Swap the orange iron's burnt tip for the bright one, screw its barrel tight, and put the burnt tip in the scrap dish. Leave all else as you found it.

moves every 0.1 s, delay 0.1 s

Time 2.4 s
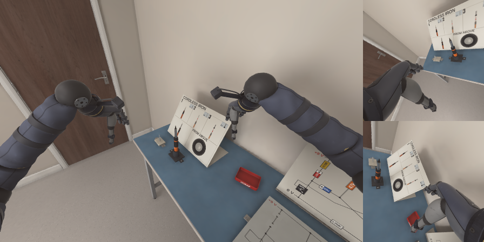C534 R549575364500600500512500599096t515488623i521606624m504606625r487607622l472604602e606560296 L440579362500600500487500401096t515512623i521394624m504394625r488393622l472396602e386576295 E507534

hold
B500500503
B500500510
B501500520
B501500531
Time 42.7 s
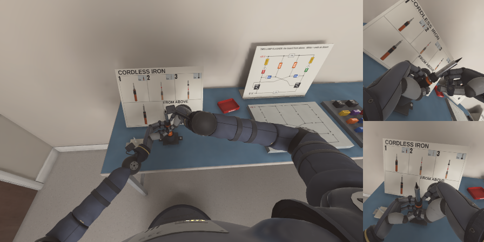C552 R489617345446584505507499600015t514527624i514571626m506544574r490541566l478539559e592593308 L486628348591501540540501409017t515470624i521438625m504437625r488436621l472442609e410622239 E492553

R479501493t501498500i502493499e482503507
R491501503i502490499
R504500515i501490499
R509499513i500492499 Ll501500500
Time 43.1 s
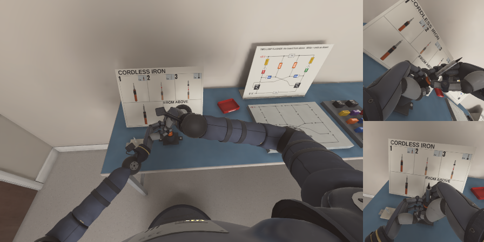C552 R483618344446584505507499600018t515525624i515573626m506544574r490541566l478539559e586594310 L486628348591501540540501409017t516470624i521438625m504437625r488436621l472442609e410622239 E492553

R508499505i500498500
R505499500i500502500
hold
R501500500i499502500 Ll500502499
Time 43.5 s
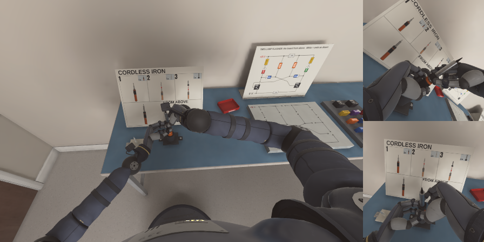C552 R486617348446584505507499600016t515524624i516567625m506544574r490541566l478539559e590592310 L486628348591501540540501409017t515470624i521438625m504437625r488436621l473441609e410622239 E492553

hold
hold
Ri500501500
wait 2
R497500491
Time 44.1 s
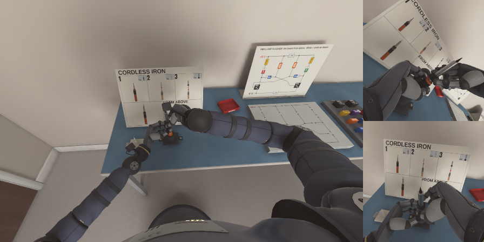C552 R486618348446584505507499600017t515524624i515569625m506544574r490541566l478539559e590592310 L486628348591500540540501409017t515470624i521438625m504437625r488436621l473442609e410622240 E492553

R495500484
R489500485
R484501491i500495500e486504505
R489501508i501491499e491498507
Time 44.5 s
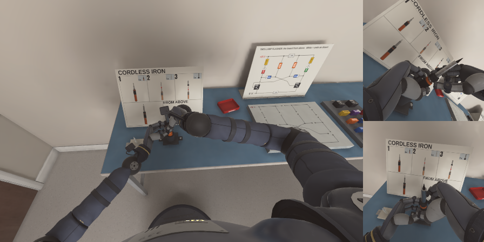C552 R483618343446584505507499600020t515525624i515576626m506544574r490541566l478539559e586594310 L486628348591501540540501409017t515470624i521438625m504437625r488436621l473442609e410622239 E492553

R500499525i500491499e501493505
R509498522e510491501
R516498512i499500500e516492497
R519499506t499501500i500502500e519493495
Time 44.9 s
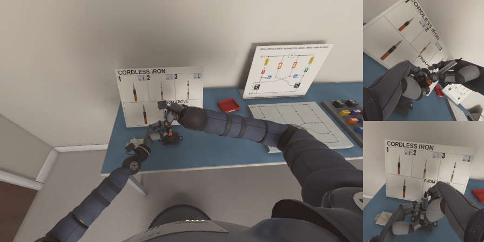C552 R485618350446584504507499600019t517522625i515567625m506544574r490541566l478539559e589592311 L486629348591500540540500409017t515470624i521438625m504437625r488436621l473442608e410622239 E492553

R520498504t496505499
R511498491t496509498
R498499476t498510498
R487501477t500503499
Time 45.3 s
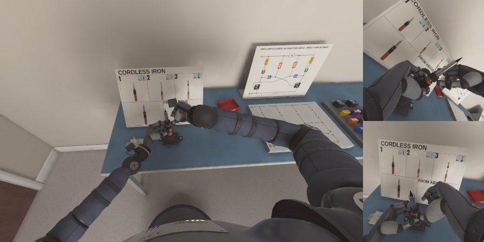C552 R490617350446584505507499600019t514523624i515569625m506544574r490541566l478539559e594590309 L486628348591501541541501409017t515470624i521438625m504437625r488436621l473442608e410622239 E492553

R482501488t501499500
R478501492t501498501i500498500
R479501494i501493500e481504507
R489501509i500491499e491497507
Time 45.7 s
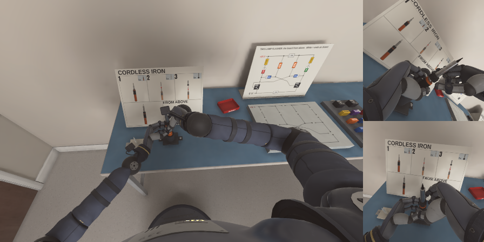C552 R483617343446584505507499600020t515525624i515575626m506544574r490541566l478539559e586594310 L486628348592501540540501408017t515470624i521438625m504437625r488436621l473442608e410622239 E492553

R501499524i500492499e502492505
R510498522m500500501e510492501
R516499512i500501500e516493497
R519499506e519493494
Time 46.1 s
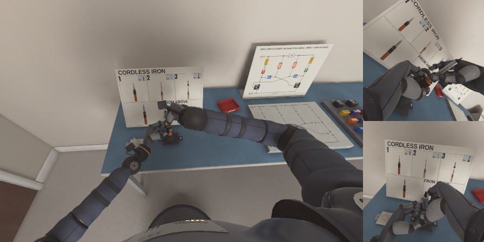C552 R484617350446584504507499600017t515524625i515567625m506543574r490541566l478539559e587592311 L486628348591500540540501409017t515470624i521438625m504437625r488436621l473442608e410622239 E492553

R519498504e518494494
R510499491t498509498e510499494
R497500475t500508499e500506495
R487500477t500502499e490509500
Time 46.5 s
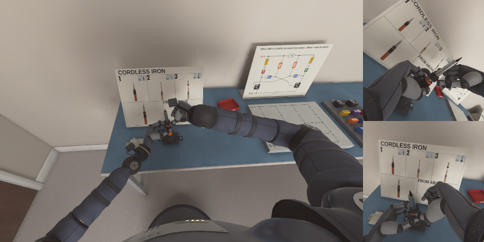C552 R490617350446584505507499600018t515523625i515569625m506543574r490541566l478539559e594590309 L486628348591501541541501409017t515470624i521438625m504437625r488436621l473442608e410622239 E492553

R482501488t500499500e483508504
R479501492e480507506
R479501494e481506506
R489501509i500491499e491500505
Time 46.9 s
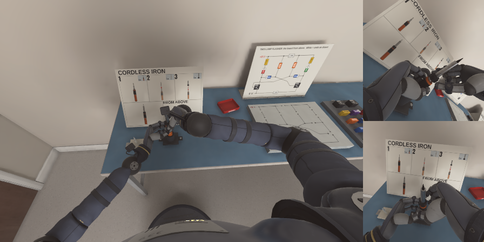C552 R483617343446584505507499600020t515525624i515576626m506543574r490541566l478539559e586594310 L486628348592501540540501408017t515470624i521439625m504437625r488436621l473442608e410622239 E492553

R501499525i500492499e502493504
R510499522e510492501
R516499511i500499500m500501501e517493497
R519499506t500501500i500502500e519493495
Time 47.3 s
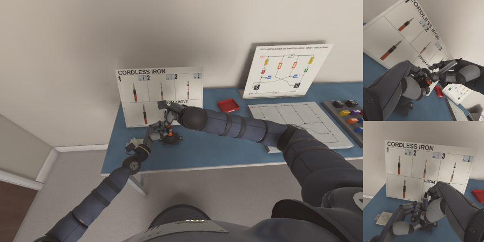C552 R485617350446584504507499600018t516522624i515567625m506543574r490541566l478539559e589592311 L486628348591500540540501409017t516470624i521438625m504437625r488436621l473442608e410622239 E492553

R519499505t498505500
R508499496t499508499
R494499485t500508499
R488500486t501503500
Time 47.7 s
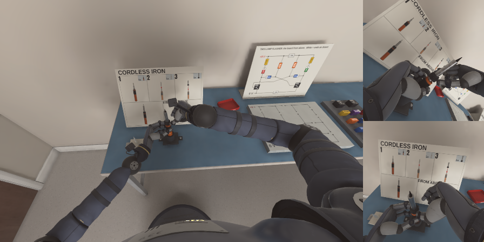C552 R490617349446584504507499600017t515524624i515569625m506544574r490541566l478539559e592591309 L486628348591501541541501409017t515470624i521438625m504437625r488436621l473442608e410622239 E492553

R490501494t500500501
R493500499t500498500
R496500501
hold
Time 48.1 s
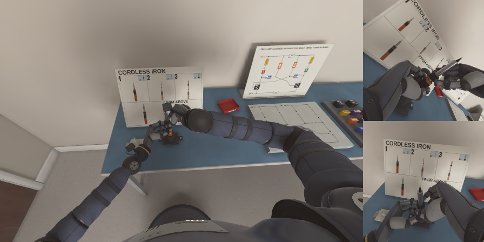C552 R487617347446584505507499600016t515525625i515569625m506544574r490541566l478539559e590592310 L486628348591500540540501409017t515470624i521438625m504437625r488436621l473442608e410622239 E492553

hold
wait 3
R500499500t500504500i500496500
R501499500
hold
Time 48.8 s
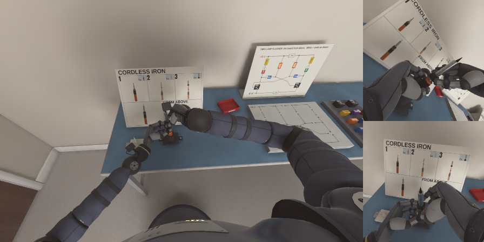C552 R486617348446584505507499600015t515526624i515567625m506544574r490541566l478539559e590592310 L486628348591500540540501409017t515470624i521438625m504437625r488436621l473442608e410622239 E492553

Rt500504500i500496500
Rt500499500i500496500
Rt501500500i499500500
Rt501506498i501495498m500500499l500500499
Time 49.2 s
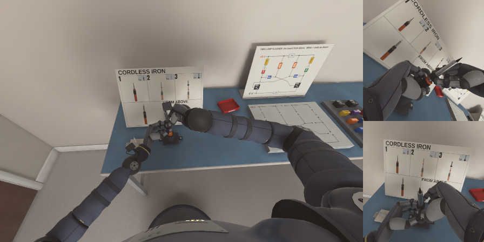C552 R487617348446584505507499600013t515526624i515564626m506544574r490541566l478539559e590592310 L486628348591500540540501409017t515470624i521438625m504437625r488436621l473442608e410622239 E492553

Rt501514496i502489496m500500497r500500497l501500497 Lt502469487i499518493m500510495r500503499l499500500
Rt501518495i502485495
Rm500500497r500500497
Ri502486496m500500497r500500497l501501498
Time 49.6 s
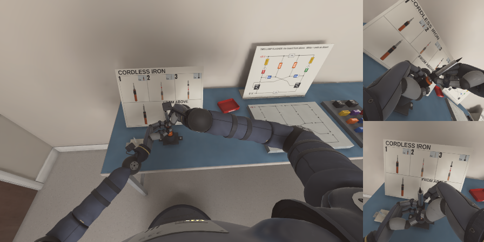C552 R487617348446584505507499600010t516529624i515563624m506544571r490541563l479539557e590592310 L486628348591500540540501409017t515469624i521438625m504437625r488436621l472442608e410622239 E492553

Rm500500497l501500498
Rm500500497r500500497l500500498
R499500500500499500500m500500497r500500497l500500498
R499499500499493500500
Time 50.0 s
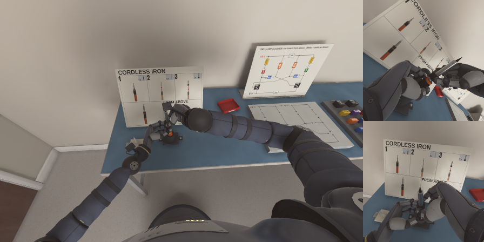C552 R487617348446584504507499600010t515529624i516563625m506544568r490541560l479540554e590592310 L486628348591500540540501409017t515469624i521438625m504437625r488436621l472442608e410622239 E492553

R499498501499485500500t501515496m500500497r500501497l500501498
R499497502500482500500
R499497502500483500500m500500497l500501498e512482504
R499498501500489500500
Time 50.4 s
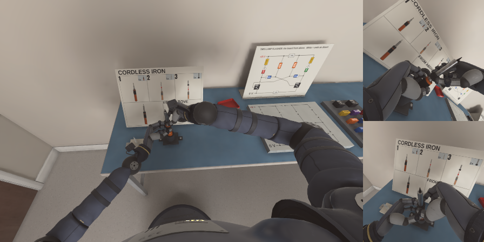C552 R486617348447584491483500598010t515529624i516563625m506544565r490541557l478541552e595586311 L486628348591500540540500409017t515469624i521438625m504437625r488436621l472442608e410622240 E492553

Rm500501498r500501499l500501499
hold
hold
R499491499 Ll501501500
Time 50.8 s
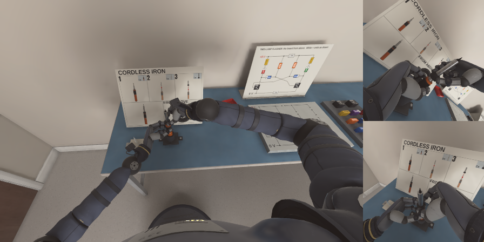C552 R486617348447584489479500598010t515529624i516563625m506545563r490542556l478542551e596585311 L486628348591500540540500409017t515469624i521438625m504437625r488436621l472442608e410622240 E492553

R498482499
R497474499
R497470499
R497469499
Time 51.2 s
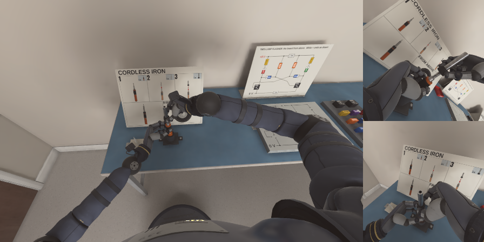C552 R486608348447584489479500598010t515529624i516563625m506545563r490542556l478542551e595583313 L486628348591500540540500409017t515469624i521438625m504437625r488436621l473442609e410622240 E492553

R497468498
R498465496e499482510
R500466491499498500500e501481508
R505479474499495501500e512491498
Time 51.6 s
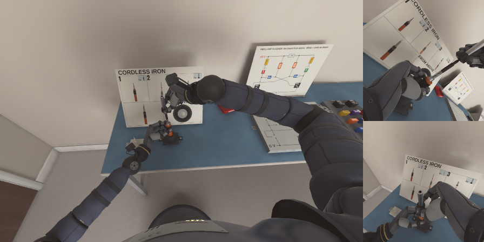C552 R485594347447584489479500598010t515529624i516563625m506545563r490542556l478542551e594576317 L486628348591500540540501409017t515469624i521438625m504437625r488436621l473442609e410622240 E492553

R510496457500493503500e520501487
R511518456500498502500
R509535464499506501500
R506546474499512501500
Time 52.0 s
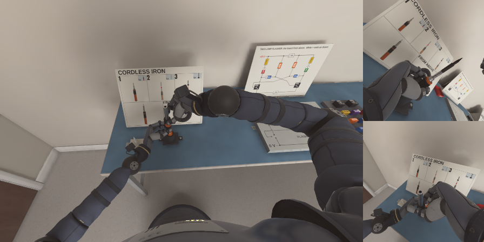C552 R490598329444582487477500597008t515530624i516562625m506545563r490542556l478542551e601579311 L486628348591501540540501409017t515469624i521438625m504437625r488436621l473442609e410622240 E492553

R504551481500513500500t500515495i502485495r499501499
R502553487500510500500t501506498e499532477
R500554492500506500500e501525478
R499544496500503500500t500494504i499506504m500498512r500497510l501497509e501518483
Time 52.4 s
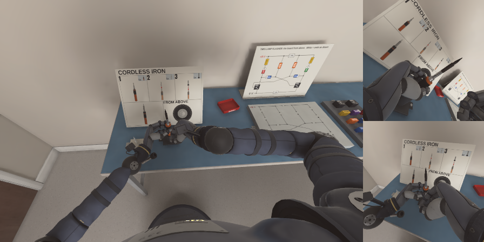C552 R492618324443582495491500600000t516541621i517552622m506545563r490543556l478542551e601591303 L486628348591500540540501409017t515469624i521438625m504437625r488436621l473442609e410622239 E492553

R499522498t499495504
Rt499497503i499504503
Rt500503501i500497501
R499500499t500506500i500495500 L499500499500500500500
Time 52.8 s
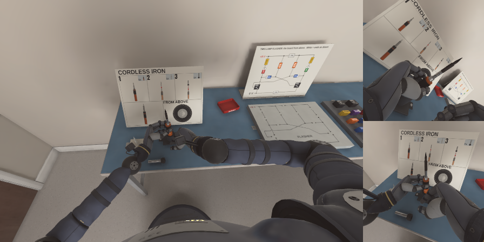C552 R492626323442582496493500600000t515537625i516558626m507543574r490540565l479539560e602595298 L486628348591500540540500409017t515469624i521438625m504437625r488436621l473442609e410622239 E492553

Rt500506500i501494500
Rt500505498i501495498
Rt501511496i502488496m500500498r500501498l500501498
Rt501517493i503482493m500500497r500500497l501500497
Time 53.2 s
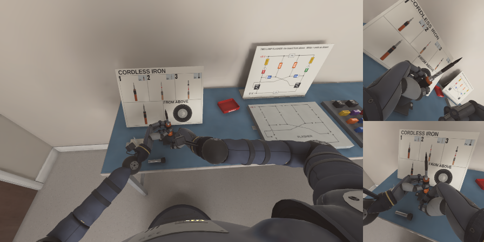C552 R492626323443582496493500600000t515541625i517553626m506543575r490540566l479539560e602595298 L486628348591501540540501409016t515469624i521438625m504437625r488436621l473442609e411622239 E492553

R500499500500500501500i503483493r500500498l501500498 L498500499l499501500
R503498501500499502500t501506497i501493497m500500499l501500500 L497500498500500499500
R508496502499498504500t501490500i499510500m500500502r500500502l500500502 L496501498499500498500
R513495504499497508500t500482500i498519500 L495501498
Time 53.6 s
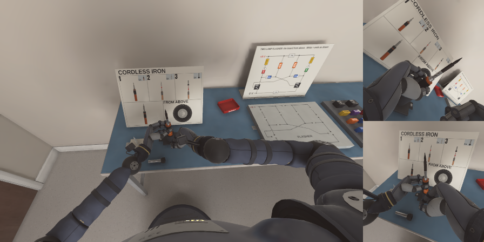C552 R493625324440580494492501600000t515541624i517553625m507543572r490540564l479539558e605594297 L486628348592500540540500408017t515469624i521438625m504437625r488436621l472442609e410622240 E492553

R516493505499496511500t500482500r500500502 Li499518492l500499500
R520492506498495512500
R521491506498494513500t500495500r500500501
R520491506499495513500t500499500 Lm501510496l499501500
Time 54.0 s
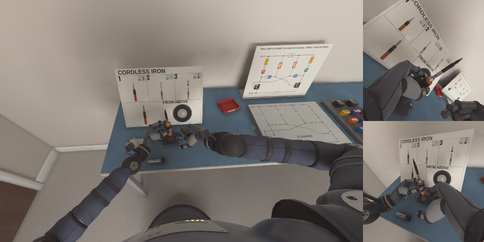C552 R501622326427568488484501599018t515524624i515570625m507543574r490540566l479539559e618584289 L486628348592500540540500408017t515469624i521438625m504437625r488436621l472441609e409622240 E492553

R516492505499496511500
R511494504499497508500
R507496502499498505500
hold
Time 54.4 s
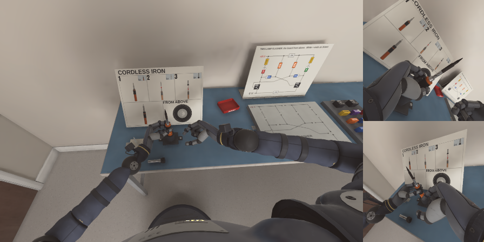C552 R507619328420558483480500598018t515523624i515570625m507543574r490540566l479539559e624577284 L486628348592500540540500408017t515469624i521438625m505437625r488436621l472441609e409622240 E492553

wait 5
R498500499
Lr500503500l501501500
R498499500t500501500
hold
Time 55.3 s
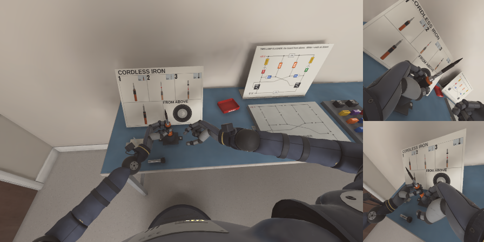C552 R507619328420557483480500598018t515524624i515570625m507543574r490540566l479539559e624577285 L486628348592500540540500408017t515469624i521438625m505437625r488436622l473441609e409622240 E492553

Lt503469487r501504499l500502500
Rt500498501i500503501
Rt500489502i499513502
Rt500476502i500526501
Rt500469499i500530497
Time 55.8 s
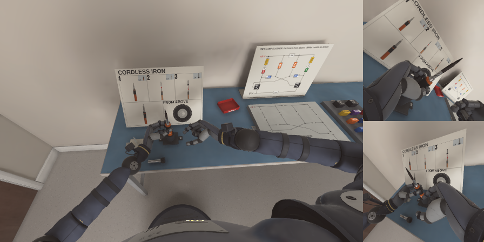C552 R507619328420557483480500598027t515518625i515578627m507543574r490540566l479539559e624577285 L486628348592500540540500408017t516470624i522438625m505437625r488436622l473441609e409622240 E492553

Rt500474497i501523496
hold
Ri500506498
hold
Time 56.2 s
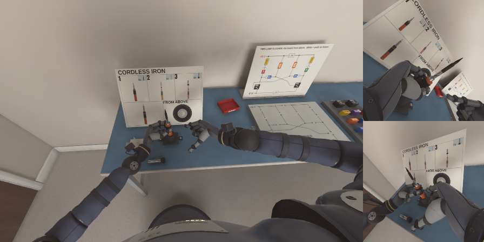C552 R507619328420557483480500598069t515489623i515604624m507543574r490540566l479539559e624577285 L486628348592500540540500408017t516469624i522438625m505437625r488436622l473441609e409622240 E492553

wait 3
R497498502500500502500t500512501i500493501
R496497505500500504500t500516500i500488501
R494495508499500506500t500515499i500488501
R492494511498500508500t500510493i500494499
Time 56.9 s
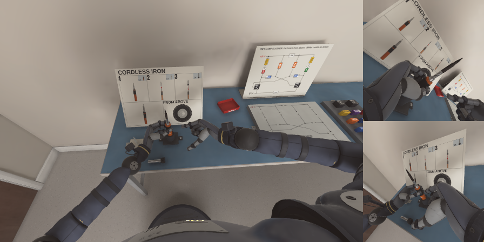C552 R506618330418554483480500598053t515501624i515594627m507543574r490540566l479539559e623578285 L486628348592500540540500408017t516469624i522438625m505437625r488436622l473441609e409622240 E492553

R491492514498500509500t501511486i500493490
R490491515498500510500t501510485i500491486
R489491517498500511500t501512488i501489483
R489491518498500512500t501512494i501490489
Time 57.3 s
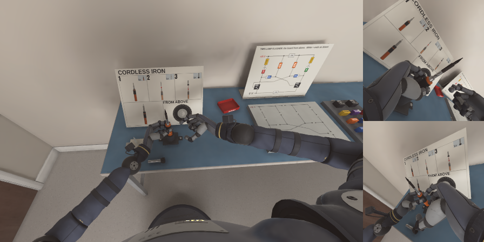C552 R502614336411541481479500598033t516514610i515582615m507543574r490540566l479539559e620581288 L486628348592500540540500408017t516470624i522438625m505437625r488436622l473441609e409622240 E492553

R489491518498500512500t501508498i502490495
R488490517497500512500t500505500i501490499
R487491516497500512500t500501500i501495500
R487492514498500512500t500499500i500496500
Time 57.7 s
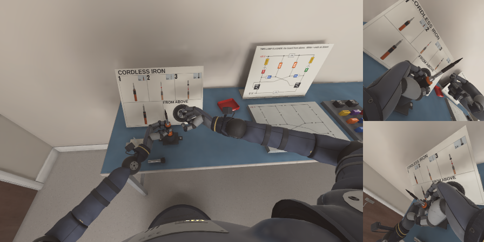C552 R497610343405525480479500598018t517524606i517571608m507543574r490540566l479539559e616584292 L486628348592500540540500408017t516469624i522438625m505437625r488436622l473441609e409622240 E492553

R486494511498501513500t500499500
R485496507497501512500t500502500i500498500
R484497502497500511500t500500499
R484498499498500509500t500503499i500496499m500500499r500500499
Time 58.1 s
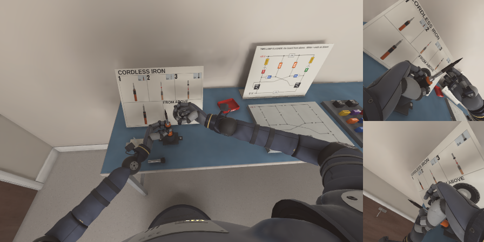C552 R492607349402506479479500598016t517524607i517567608m507543574r490540566l479539559e610591294 L486628348592500540540500408017t516470624i522438625m505437625r488436622l473441609e409622240 E492553

R485500497499501507500t501502500i500499500m500500501r500501500
R486500496499501505500t500503500i500498499m500501500
R487500496499500503500i500502500r500500501
R489500498t500501500
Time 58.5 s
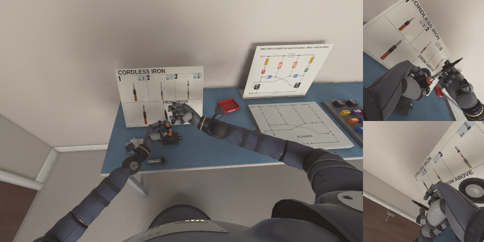C552 R486606348402494480479500598012t517527606i518565607m507543574r490541566l479539559e604599293 L486628348592500540540500408017t516469624i522438625m505437625r488436622l473441609e409622240 E492553

R492500498
R495500498m500500501
hold
hold
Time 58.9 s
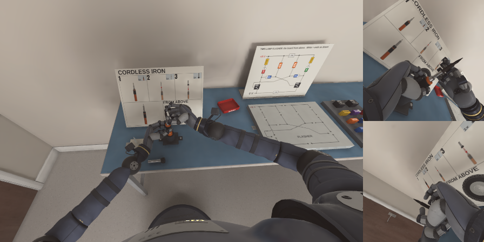C552 R483606347402493479479500598013t517528606i518567607m507544574r490540566l479539559e601601293 L486628348592500540540500408017t516470624i522438625m505437625r488436622l473441609e409622240 E492553

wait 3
R499499499t500505500i500496500
hold
Ri500496500
R498499500i500496500
